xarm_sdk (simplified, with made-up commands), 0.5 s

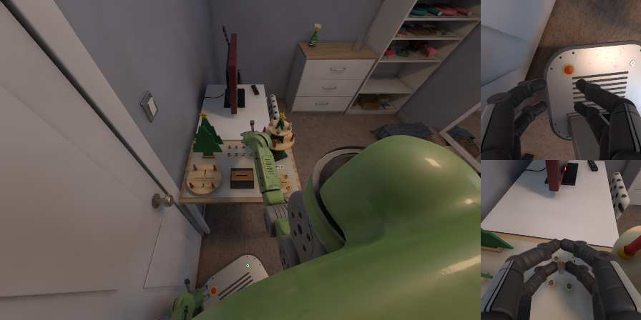R 635 -420 919, 74 -28 -61, -35 -94 0, 0, tips 18 -7 146, 18 6 146, -18 12 147, -18 -12 147. L 154 173 480, 5 -8 -100, -11 -99 8, 39, tips 18 28 147, 18 -28 147, -18 -28 147, -18 28 147. Base. Head -31 53. Camera 94 -39 1573, 51 -31 -80, -52 -86 0
right.set_servo_cartesian([634.9, -419.6, 919.2, 179.8, -52.5, -20.3])
right.set_gripper_position(0)
right.move_thumb(18.4, -6.9, 146.1)
right.move_index(18.4, 6.3, 145.8)
right.move_middle(-18.4, 12.2, 147.1)
right.move_ring(-18.4, -11.7, 147.2)
left.set_servo_cartesian([154.1, 173.4, 480.4, 175.6, -3.2, -6.2])
left.set_gripper_position(266)
left.move_thumb(18.4, 27.6, 146.9)
left.move_index(18.4, -27.9, 146.9)
left.move_middle(-18.4, -27.9, 146.9)
left.move_ring(-18.4, 27.9, 146.9)
base.move(0.0, 0.0, 0.0)
head.move(-31.2, 53.0)

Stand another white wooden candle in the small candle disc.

right.set_servo_cartesian([575.3, -422.8, 969.1, 180.2, -52.9, 0.2])
right.move_thumb(18.4, -4.9, 145.4)
right.move_index(18.4, 3.1, 144.4)
right.move_middle(-18.4, 5.3, 144.8)
right.move_ring(-18.4, -5.1, 145.0)
left.set_servo_cartesian([154.5, 173.4, 480.4, 175.7, -3.2, -6.2])
left.set_gripper_position(267)
left.move_index(18.4, -28.1, 147.1)
left.move_middle(-18.4, -28.1, 147.1)
left.move_ring(-18.4, 28.1, 147.1)
base.move(0.0, -0.1, 0.0)
head.move(-31.0, 53.1)
